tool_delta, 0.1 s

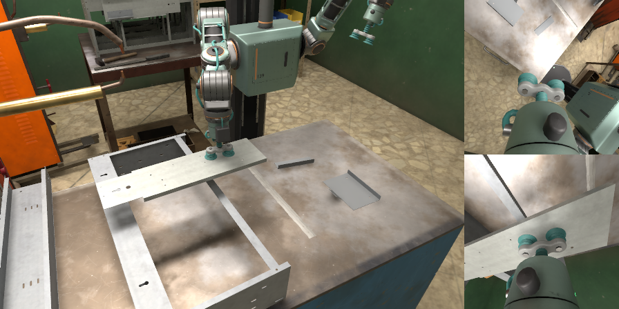R -32 522 714, 3 99 -17, 95 3 31, 0. L 405 331 1071, -34 93 -15, -76 -18 62, 40. Camera 1492, 0 58 81, 100 0 0

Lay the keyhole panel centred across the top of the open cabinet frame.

R484472518501498499500 L500500500
